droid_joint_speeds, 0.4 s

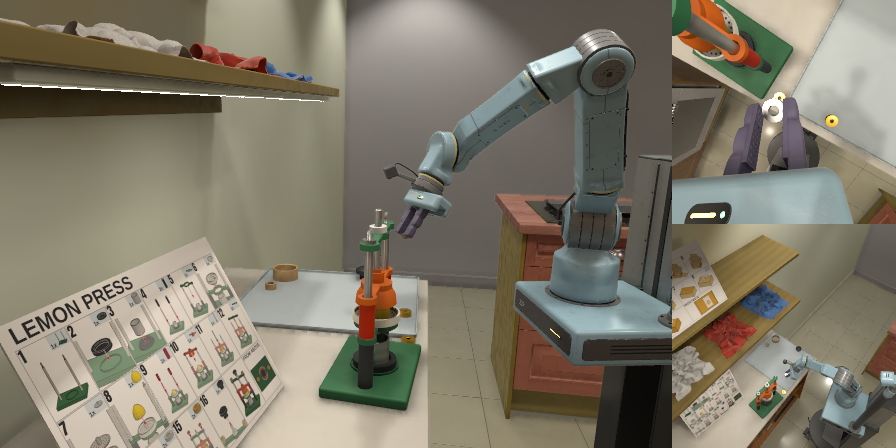R joints -66 29 -74 127 72 47 77, 522 100 242, 52 25 -82, 43 -90 0, 21. Torso joints 597. Base. Camera 733 1178 495, -6 -97 -22, -100 6 1

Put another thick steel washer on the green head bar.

[-0.36, -0.07, -0.24, -0.48, -0.73, 0.29, 0.65, 0.79, 0.000, 0.000, 0.000, 0.000]
